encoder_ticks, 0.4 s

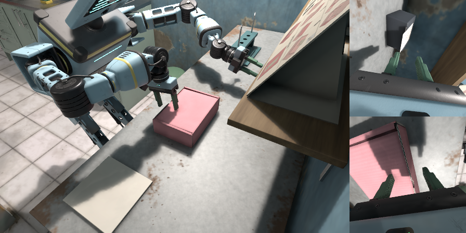R joints 132 21 -90 100 88 -90 -11, 522 -51 73, 19 0 -98, -98 0 -19, 70. L joints 137 48 -119 90 7 -34 18, 766 312 117, 97 -6 -23, 24 7 97, 40. Torso joints 319. Camera 940 -627 657, -41 61 -67, 85 53 -3
3549,2291,1026,3188,3052,1023,1922,70,3606,2597,693,3076,2122,1667,2249,40,319

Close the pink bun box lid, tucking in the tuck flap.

3565,2286,1045,3167,3080,998,1907,70,3518,2574,753,3011,1994,1670,2310,34,319
